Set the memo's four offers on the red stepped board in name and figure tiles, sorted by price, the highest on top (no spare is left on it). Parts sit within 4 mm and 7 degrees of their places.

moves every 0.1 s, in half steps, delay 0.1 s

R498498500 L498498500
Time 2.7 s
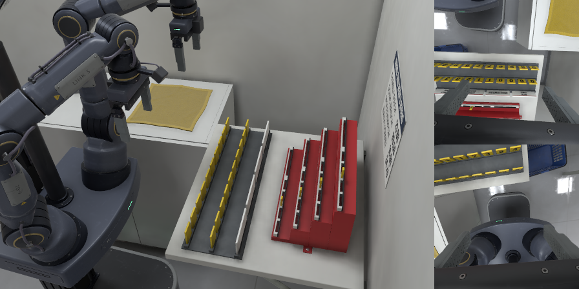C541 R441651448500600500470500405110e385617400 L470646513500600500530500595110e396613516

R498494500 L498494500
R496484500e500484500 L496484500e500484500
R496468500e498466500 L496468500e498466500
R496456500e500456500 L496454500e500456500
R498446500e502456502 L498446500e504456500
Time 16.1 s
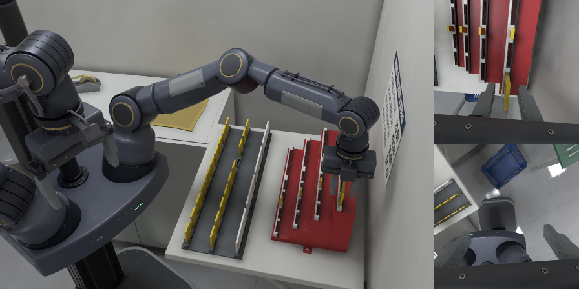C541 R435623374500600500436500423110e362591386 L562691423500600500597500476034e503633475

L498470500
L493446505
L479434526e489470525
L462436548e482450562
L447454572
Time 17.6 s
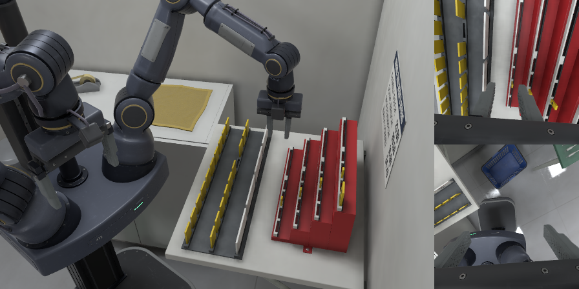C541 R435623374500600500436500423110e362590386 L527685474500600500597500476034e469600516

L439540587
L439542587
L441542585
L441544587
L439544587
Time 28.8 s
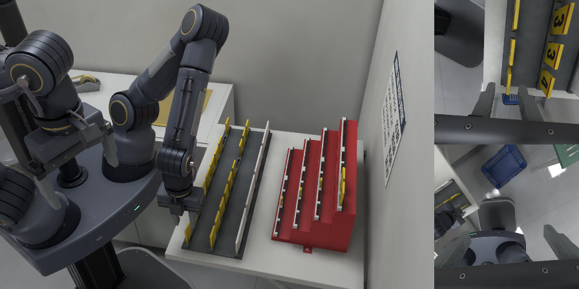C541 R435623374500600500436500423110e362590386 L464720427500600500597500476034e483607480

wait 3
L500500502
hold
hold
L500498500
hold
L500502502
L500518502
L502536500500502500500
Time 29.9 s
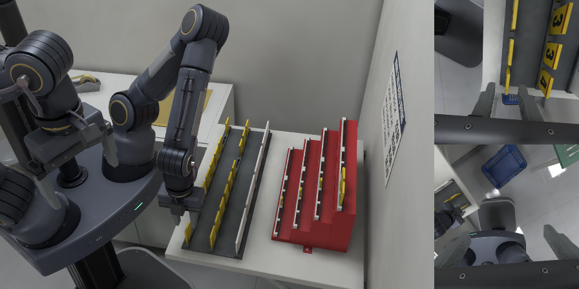C541 R435623374500600500436500423110e362590386 L464720427500600500597500476034e483607480

L502542500
L500536500
L498518502
L498506502
hold
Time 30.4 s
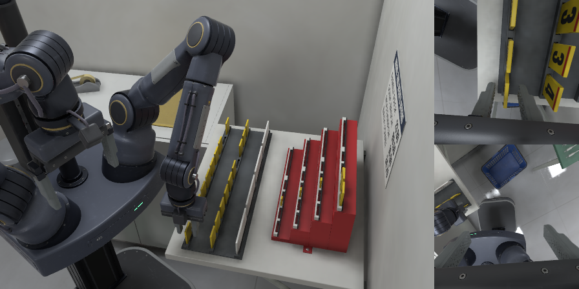C541 R435623374500600500436500423110e362590386 L464729427500600500597500475034e486611473

hold
L500498502500500500466
hold
hold
hold
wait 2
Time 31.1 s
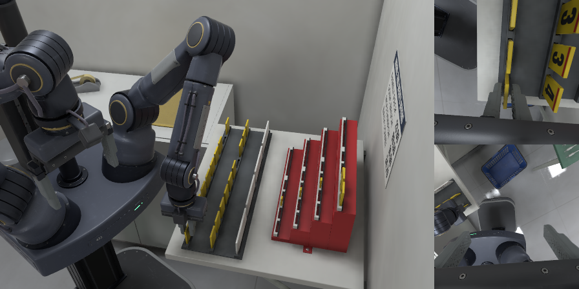C541 R435623374500600500436500423110e362590386 L464729427500600500597500475007e486611473

hold
hold
L498496500
L498478500
L502456500
L516442500
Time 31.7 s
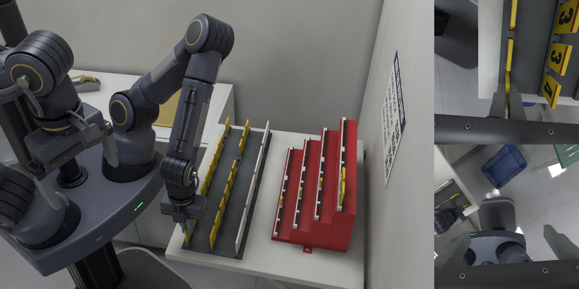C541 R435623374500600500436500423110e362590386 L464726427500600500597500475004e486610474

L536434500
L560436503
L578440507
L587446515
L590448519
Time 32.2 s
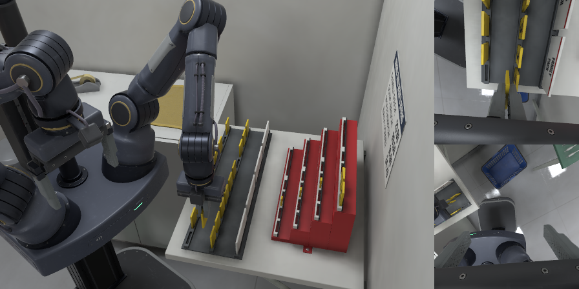C541 R435623374500600500436500423110e362590386 L479710428499600500597501475004e482605489

L592452525
L589456527e500502536
L591458529
L593460532
L593462533
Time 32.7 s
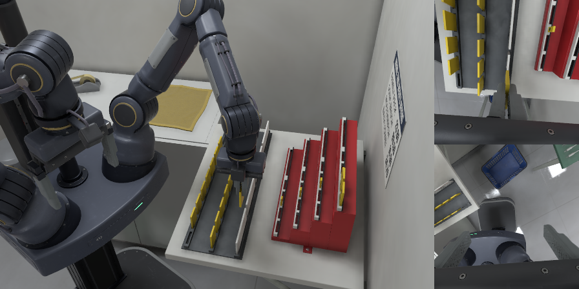C541 R435623374500600500436500423110e362590386 L504698434499600500597501475004e481604500

L591464533
L593466533
L595466534
L593468532
L595470530
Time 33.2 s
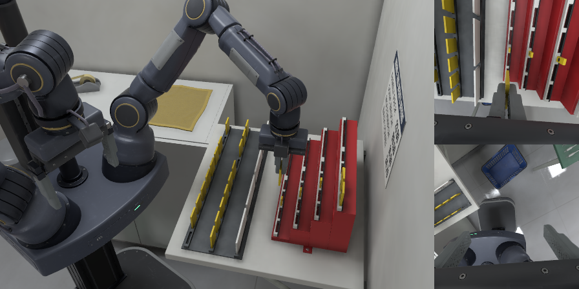C541 R435623374500600500436500423110e362590386 L530688443499600500597501475004e484607503

L599472528
L600476526
L600482522e547552476
L597486516e551560464
L586494508
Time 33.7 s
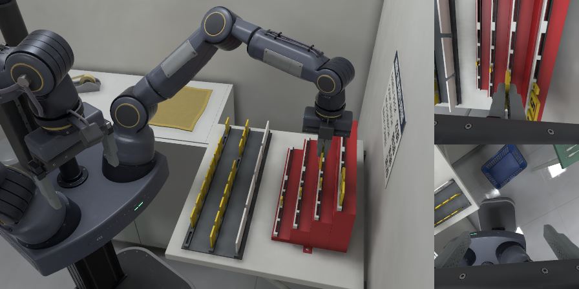C541 R435623374500600500436500423110e362590386 L556682450499600500597501475004e494617499

L566502500
L536512498
L510518499
L498512500
hold
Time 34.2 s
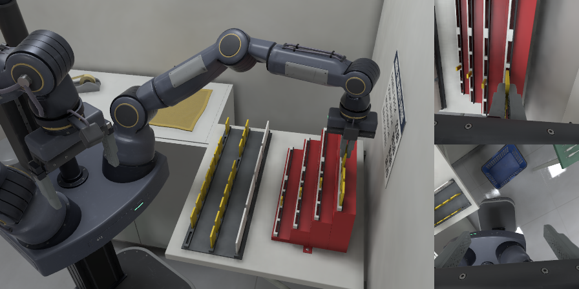C541 R435623374500600500436500423110e362590386 L569685450499600500597501475004e502628491

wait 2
L496498501
L498500502
L500504500
L500510500500498500500
L498516500
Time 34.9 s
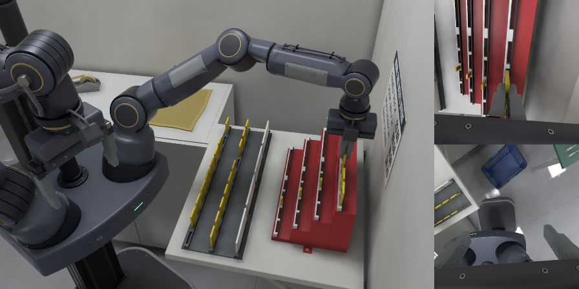C541 R435623374500600500436500423110e362590386 L569686450499600500597501475004e502628491

L498518500
L498518500
L498520500
hold
hold
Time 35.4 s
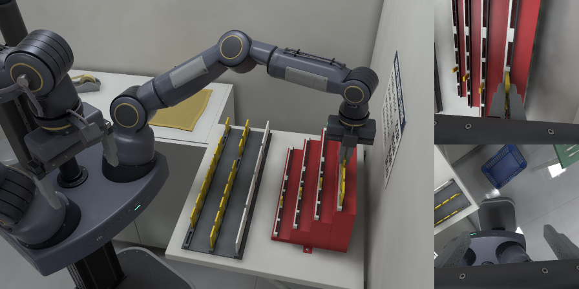C541 R435623374500600500436500423110e362591386 L569691450499600500597501476004e503630491

L498500500500500498530
hold
hold
hold
hold
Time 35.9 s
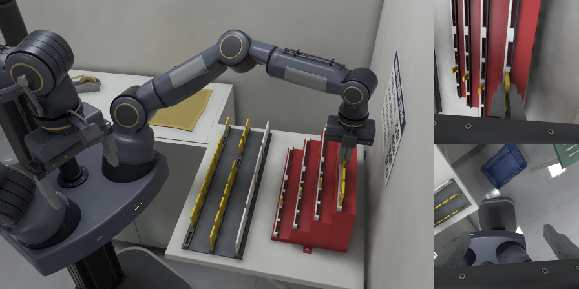C541 R435623374500600500436500423110e362591386 L569691450500600500597500476006e503629491

hold
hold
hold
L498494502
L498470502
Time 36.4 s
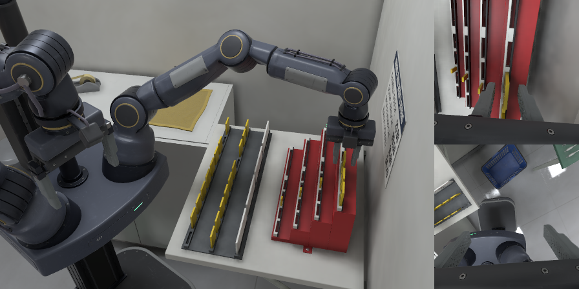C541 R435623374500600500436500423110e362590386 L569691450500600500597500476034e503629492

L494444501
L474430501
L449434506
L420456512
L399486516
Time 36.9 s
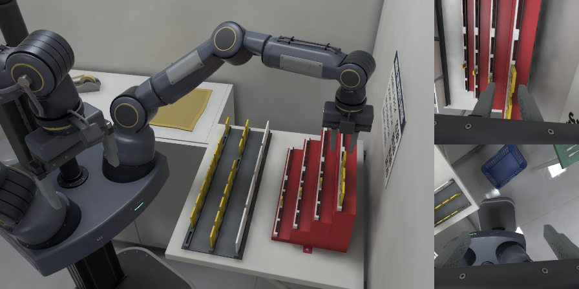C541 R435623374500600500436500423110e362590386 L564678450500600500597500476034e498622493

L393512517e440444561
L393524517
L393532517
L397534516
L397538516
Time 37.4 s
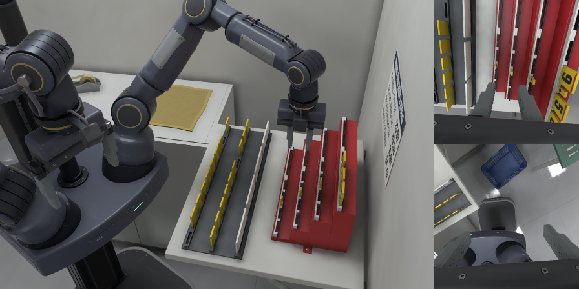C541 R435623374500600500436500423110e362591386 L537681455501600500597500476034e481606508

L397542516
L397546516
L399546518
L403548516
L403550516
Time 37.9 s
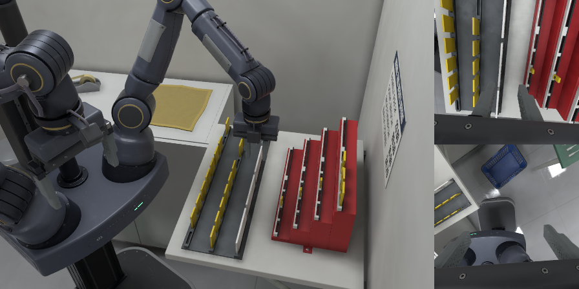C541 R435623374500600500436500423110e362591386 L510693459500600500597500476034e466597513

L401552516
L406550515
L408554515
L410558513
L428554511
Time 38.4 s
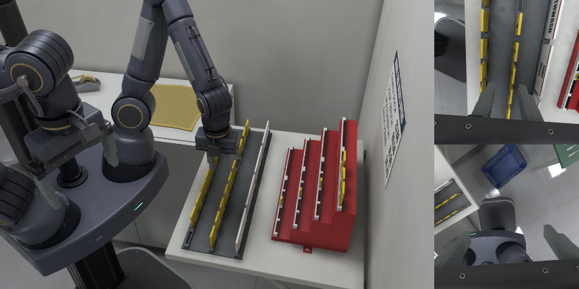C541 R435623374500600500436500423110e362591386 L485707463500600500597500476034e458594513

L449550508
L473540503
L490528501e541518495
L498514500
hold
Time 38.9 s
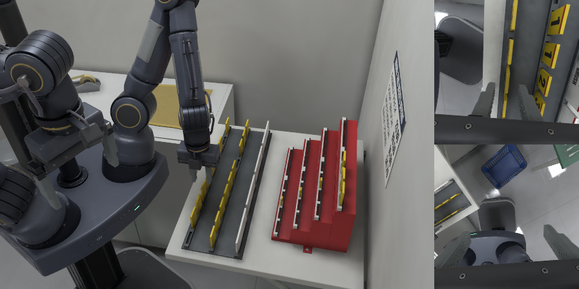C541 R435623374500600500436500423110e362591386 L474719465500600500597500476034e467598511

L498500502
hold
hold
L502518500
L502536500
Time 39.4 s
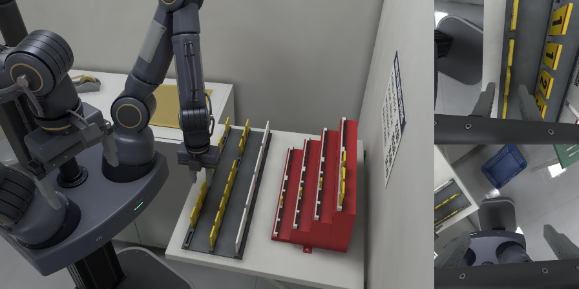C541 R435623374500600500436500423110e362591386 L473720465500600500597500476034e469598511

L500542500
L498536500
L498520500
hold
hold
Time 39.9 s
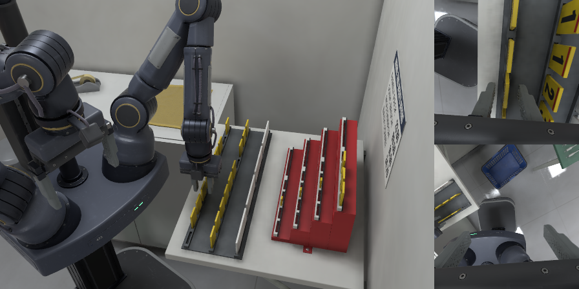C541 R435623374500600500436500423110e362591386 L474729465500600500597500476034e479604506

hold
L498500502500502500466
hold
hold
hold
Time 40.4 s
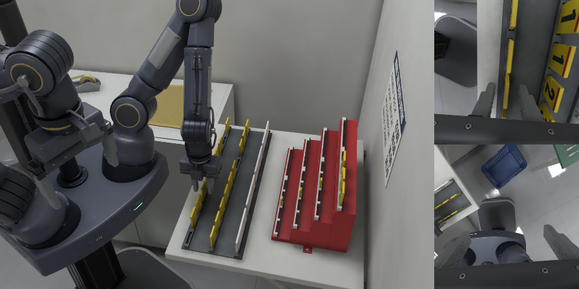C541 R435623374500600500436500423110e362591386 L474729465500600500597500475034e479604506

hold
hold
hold
hold
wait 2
L498494500
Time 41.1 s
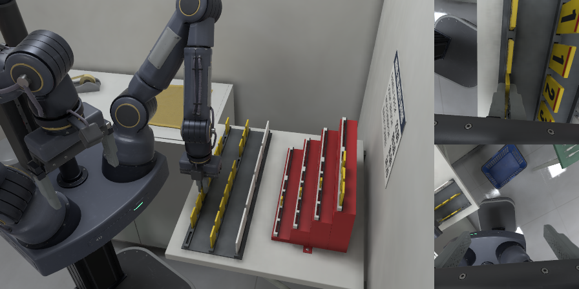C541 R435623374500600500436500423110e362591386 L474729465500600500597500475004e479604506

L500476500
L504458500
L522444501
L544438501
L568434500
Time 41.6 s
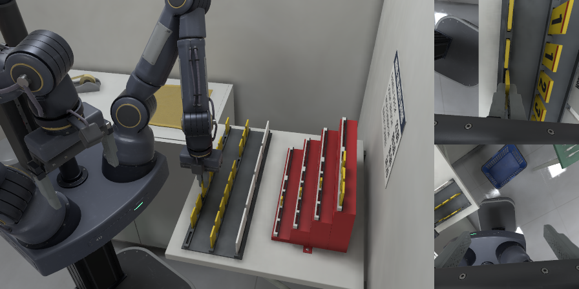C541 R435623374500600500436500423110e362591386 L476722465500600500597500475004e471599510

L583436500
L591438501
L593440501
L592442503
L594442503
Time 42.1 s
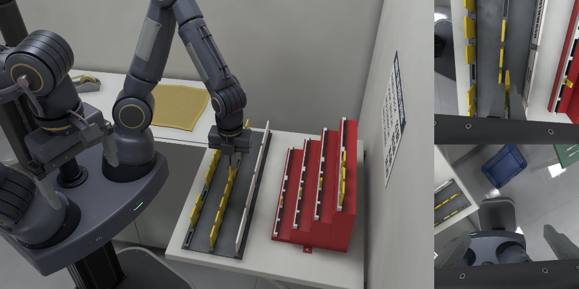C541 R435623374500600500436500423110e362591386 L498705465499600500597501475004e463596514

L596442504
L595444501
L595446501
L598448502
L601452500e559538493
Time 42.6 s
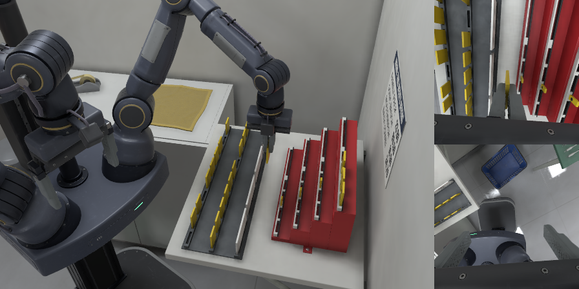C541 R435623374500600500436500423110e362591386 L524690465499600500597501475004e471600513

L601456498
L603462497
L603468495
L608480491
L604494489
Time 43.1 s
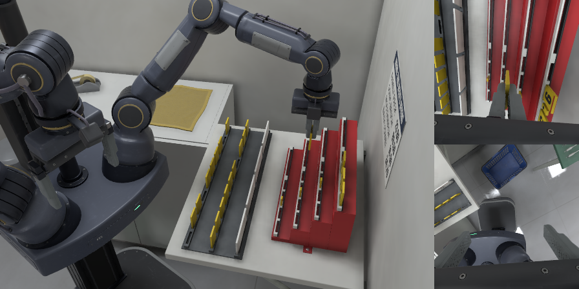C541 R435623374500600500436500423110e362590386 L552679464499600500597501475004e488612508

L584514488
L558528491
L529530495
L508524499
L498514500
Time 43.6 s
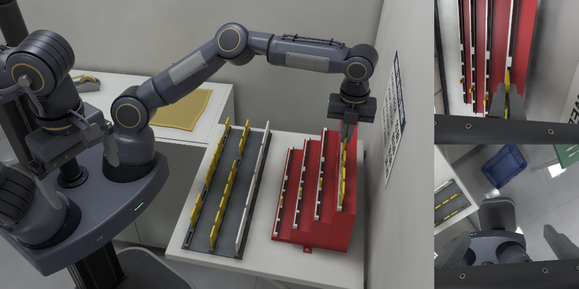C541 R435623374500600500436500423110e362590386 L571683462499600500597501475004e501627496

L496504500
hold
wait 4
L496496500
hold
hold
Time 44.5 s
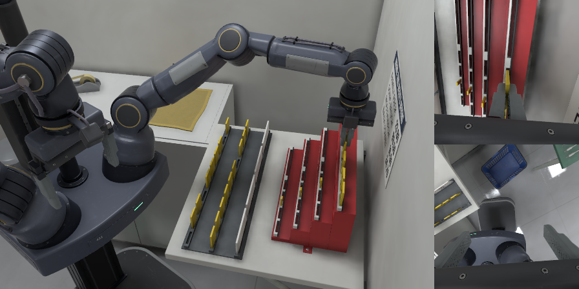C541 R435623374500600500436500423110e362590386 L571685461500600500597500475004e501627497

hold
L498504500500498500500
L498508500
L498514500
L498516502
L496518501
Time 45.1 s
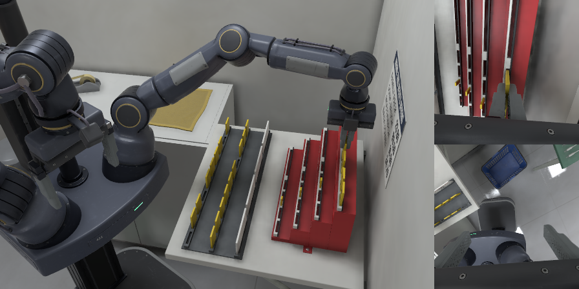C541 R435623374500600500436500423110e362590386 L571688461500600500597500476004e502628497

L496516500
L496510500
hold
hold
L498498502500500500530
hold
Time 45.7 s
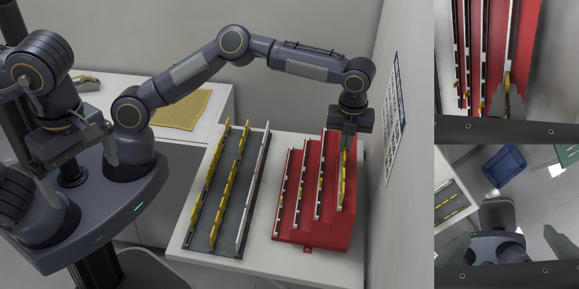C541 R435623374500600500436500423110e362590386 L571691461500600500597500476004e502628498

hold
hold
hold
L496498500
L496494500
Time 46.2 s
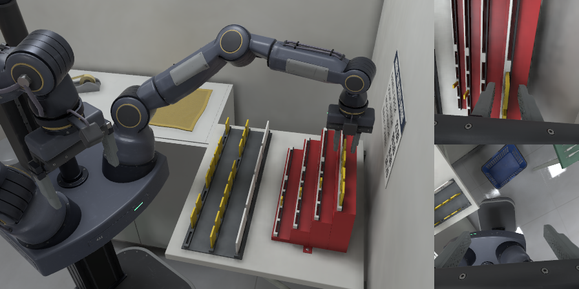C541 R435623374500600500436500423110e362590386 L571691461500600500597500476034e502629498

L498470500
L494446499
L476430499
L452432500
L426458499
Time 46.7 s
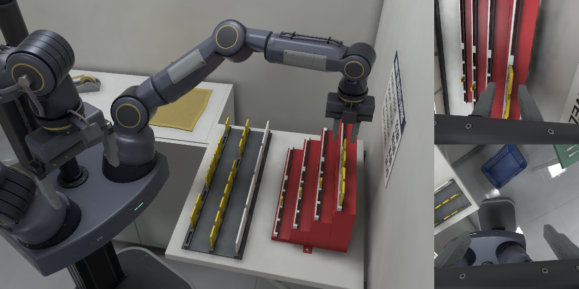C541 R435623374500600500436500423110e362590386 L569680461500600500597500476034e500625497

L405490499e445442552
L400520496
L404540496
L408554495
L414558496
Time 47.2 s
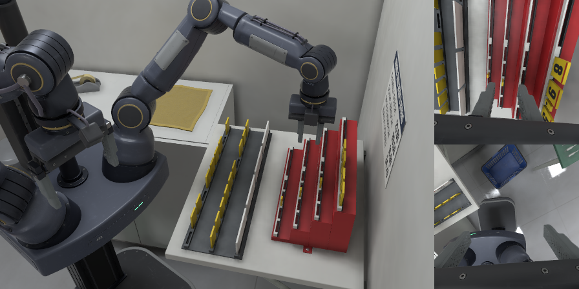C541 R435623374500600500436500423110e362591386 L545683460500600500597500476034e486610508

L418562496
L420564498
L418568498
L422566496
L422568496
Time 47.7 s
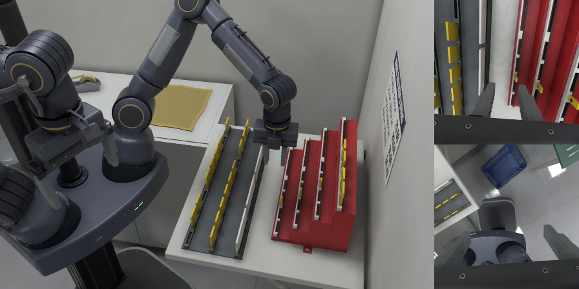C541 R435623374500600500436500423110e362591386 L525699460500600500597500476034e478605512

L424570497
L442562499
L462552501
L478542501
L492528501
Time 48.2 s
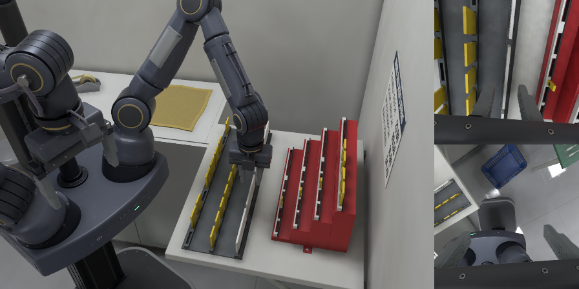C541 R435623374500600500436500423110e362591386 L508717459500600500597500476034e479605510

L498514500
hold
hold
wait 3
L500500502
hold
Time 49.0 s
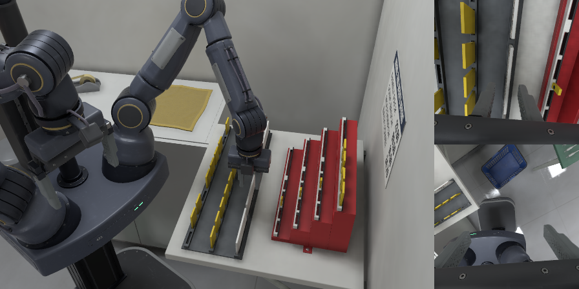C541 R435623374500600500436500423110e362591386 L508720459500600500597500476034e482607509

hold
hold
L500518500e518516502
L502536498
L502542500
L498534500
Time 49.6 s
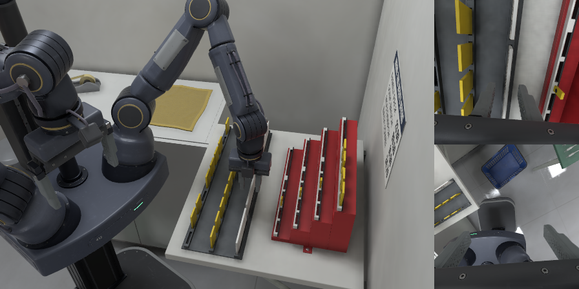C541 R434623374500600500436500423110e362591386 L508723459500600500597500476034e485610509

L496520500
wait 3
L498498500500500500466
hold
hold
L498500502
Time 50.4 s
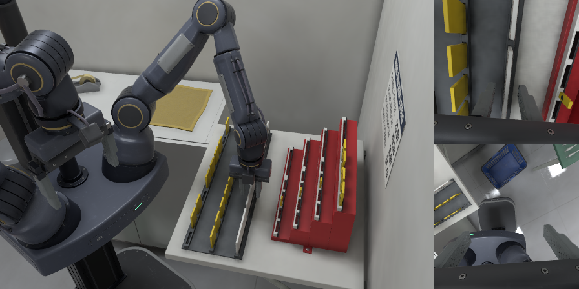C541 R435623374500600500436500423110e362591386 L509729459500600500597500476034e488613508

hold
hold
hold
hold
L498486500
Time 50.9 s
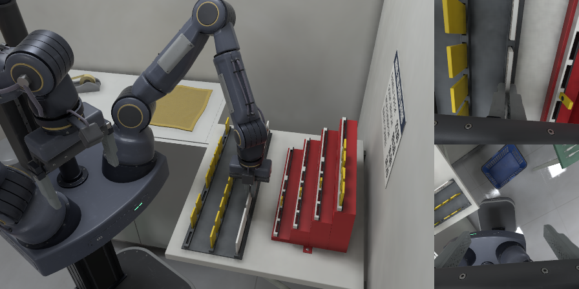C541 R435623374500600500436500423110e362591386 L509729459500600500597500476004e488613508

L498466500
L510448501
L532438504
L555432511
L574430521
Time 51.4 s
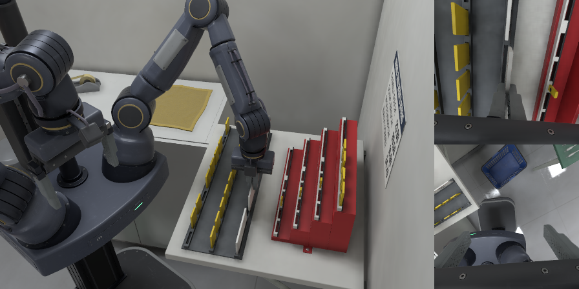C541 R435623374500600500436500423110e362591386 L512720459500600500597500476004e483608510

L581430530
L582430536
L582430540
L579434542
L581436544
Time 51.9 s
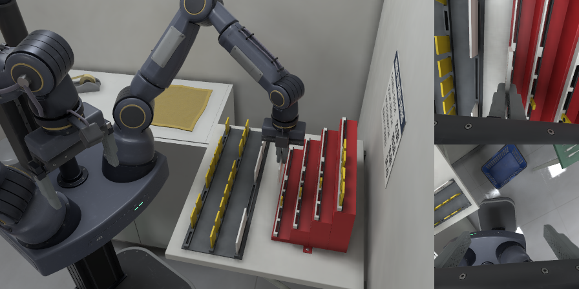C541 R435623374500600500436500423110e362591386 L533701467499600500597501476004e481607514

L583438546
L583442546e530530504
L589444547
L589452543500500498500
L596458540
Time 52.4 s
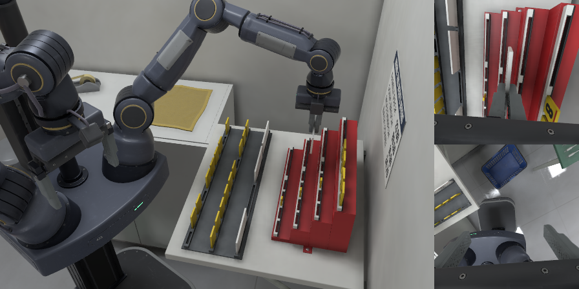C541 R435623374500600500436500423110e362591386 L556685479499600500597501476004e487614514

L587478529
L571504515
L546522506
L520526502
L502518500
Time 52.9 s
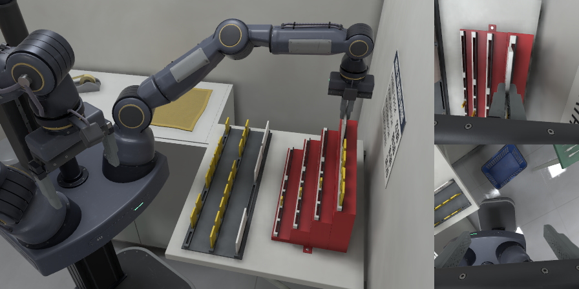C541 R435623374500600500436500423110e362591386 L577683485499600500597501475004e501629505

L496506501
hold
hold
hold
hold
hold
